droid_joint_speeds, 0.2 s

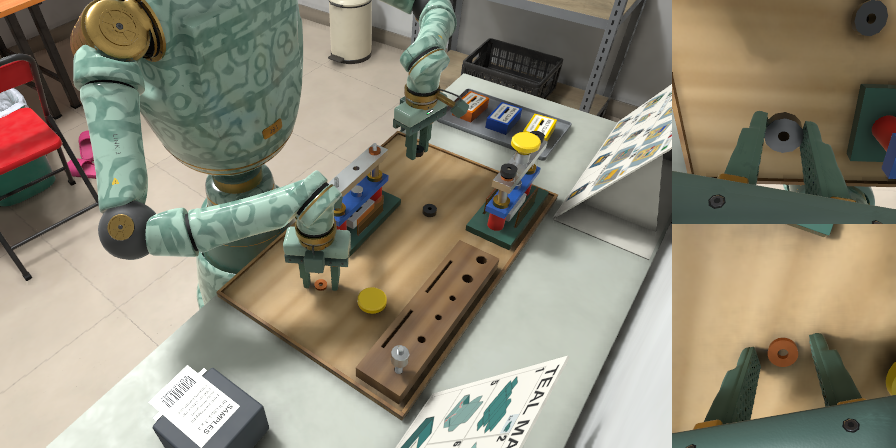R joints 45 37 -56 103 91 -117 -29, 433 -198 22, 1 0 -100, 87 50 1, 42. L joints 64 39 -72 112 106 -118 96, 416 162 95, 0 0 -100, -20 -98 0, 28. Torso joints 356. Base. Camera 870 -676 822, -45 54 -71, 79 61 -4

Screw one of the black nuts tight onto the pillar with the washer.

[0.00, 0.00, 0.00, 0.01, 0.01, 0.00, 0.01, 0.62, 0.42, -0.11, -0.17, 0.13, 0.40, -0.14, 1.12, 1.00, -0.001, 0.000, 0.000, 0.00]
